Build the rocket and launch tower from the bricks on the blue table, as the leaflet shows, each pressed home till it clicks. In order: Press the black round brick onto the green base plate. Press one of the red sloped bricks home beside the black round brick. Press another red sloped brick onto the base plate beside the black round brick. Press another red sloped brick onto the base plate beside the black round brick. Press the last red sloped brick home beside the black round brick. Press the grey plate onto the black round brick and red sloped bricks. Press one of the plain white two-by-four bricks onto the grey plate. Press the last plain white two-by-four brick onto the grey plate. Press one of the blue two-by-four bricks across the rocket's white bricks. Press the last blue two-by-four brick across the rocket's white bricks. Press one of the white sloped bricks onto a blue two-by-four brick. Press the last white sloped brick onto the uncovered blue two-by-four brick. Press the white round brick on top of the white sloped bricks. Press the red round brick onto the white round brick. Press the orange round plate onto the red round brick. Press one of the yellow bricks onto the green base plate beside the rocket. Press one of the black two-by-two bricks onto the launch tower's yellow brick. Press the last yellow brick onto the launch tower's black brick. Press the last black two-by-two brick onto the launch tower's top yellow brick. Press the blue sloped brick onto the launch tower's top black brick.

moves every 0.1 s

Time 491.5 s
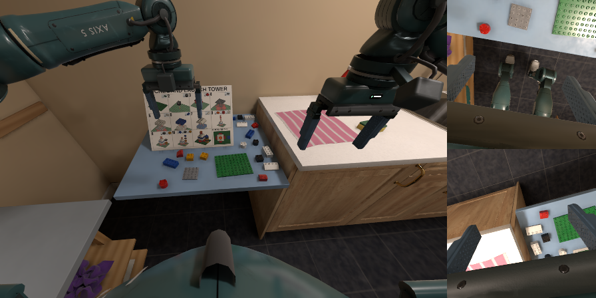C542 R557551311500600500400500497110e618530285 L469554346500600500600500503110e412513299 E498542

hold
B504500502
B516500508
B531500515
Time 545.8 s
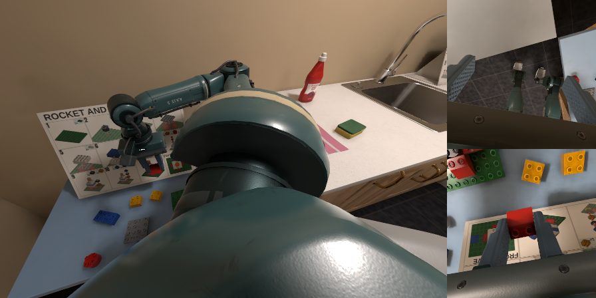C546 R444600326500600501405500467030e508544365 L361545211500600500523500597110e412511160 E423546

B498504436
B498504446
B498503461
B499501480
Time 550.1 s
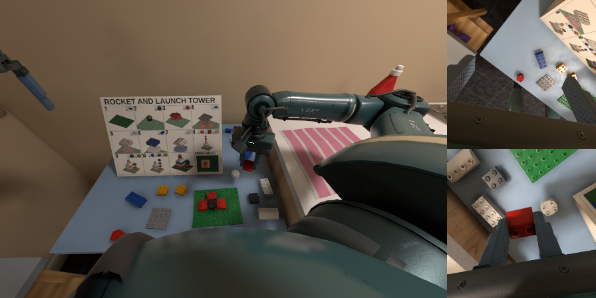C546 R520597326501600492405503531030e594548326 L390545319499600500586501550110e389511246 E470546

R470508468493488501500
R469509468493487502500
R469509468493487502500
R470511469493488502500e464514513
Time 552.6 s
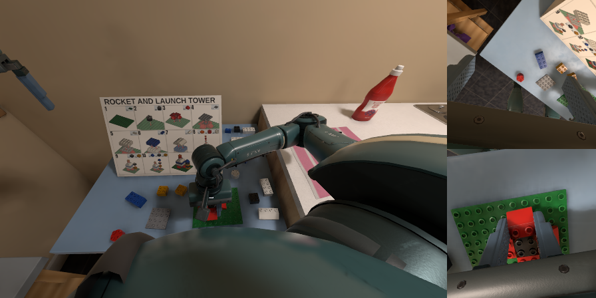C546 R492619297500599484401498487030e560567335 L390545319499600500586500550110e389511246 E470546

R500501502497500500500
R500501504495500500500
R500503504496501500500
R500504501
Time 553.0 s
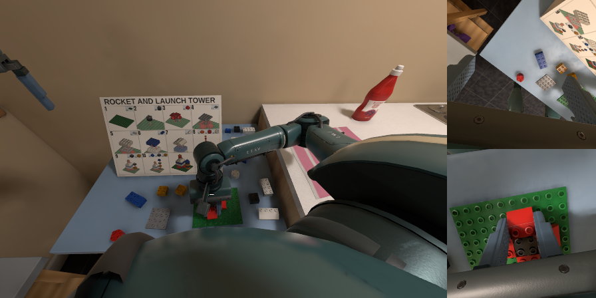C546 R492620298500598479401498487030e562567335 L390545319499600500587500550110e389511246 E470546

R500506500
R500506500
R500507500
R500507499
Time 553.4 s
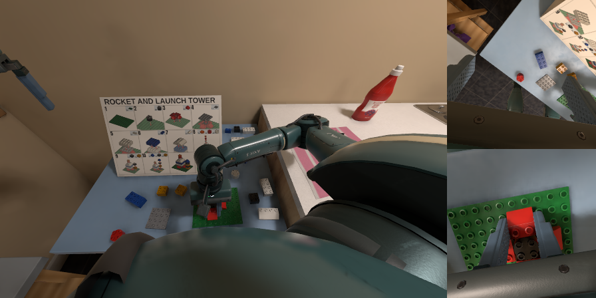C546 R492622298500598479401498488030e562568334 L390545319499600500586500550110e389511246 E470546

R501508499
R501510499
R500506499
R500501499
R500499499
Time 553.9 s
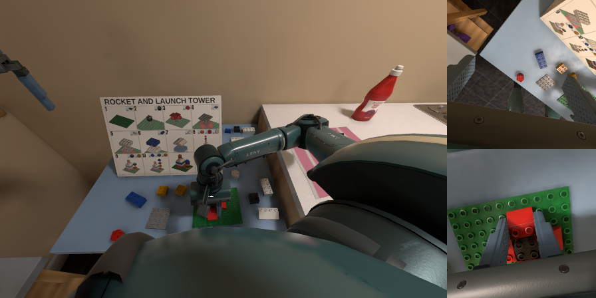C546 R492622298501598480401498488030e562568334 L390545319499600500586500550110e389511246 E470546

hold
R500499500
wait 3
R500501500
R500502500
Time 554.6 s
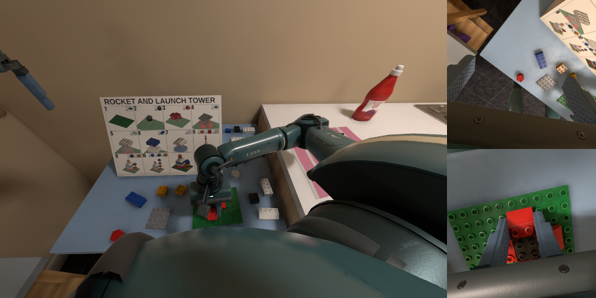C546 R492622298500598479401498488030e562568334 L390545319499600500587500550110e389511246 E470546

R500504500
R500506500
R501508499
R501509499
